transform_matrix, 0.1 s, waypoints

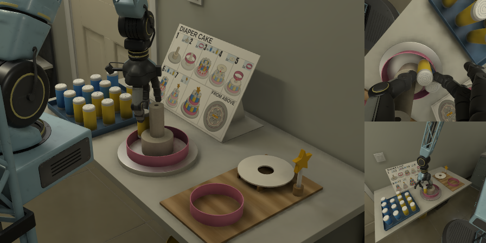R 585 81 125, 4 0 -100, 90 44 4, 34, tips 0 -31 176, 30 95 176, 0 27 178, -30 95 176. Base. Camera -499 -827 839, 72 51 -47, 57 -82 0
matrix: -0.442 0.896 0.041 0.585 0.897 0.442 0.001 0.081 -0.017 0.037 -0.999 0.125; gripper: 0.034; thumb: 0.000 -0.031 0.176; index: 0.030 0.095 0.176; middle: 0.000 0.027 0.178; ring: -0.030 0.095 0.176
base: 0.000 0.000 0.000

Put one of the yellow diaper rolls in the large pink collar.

matrix: -0.442 0.896 0.045 0.585 0.897 0.442 0.002 0.081 -0.018 0.041 -0.999 0.109; gripper: 0.019; thumb: 0.000 -0.025 0.175; index: 0.030 0.098 0.175; middle: 0.000 0.020 0.176; ring: -0.030 0.097 0.175
base: 0.001 0.000 0.000
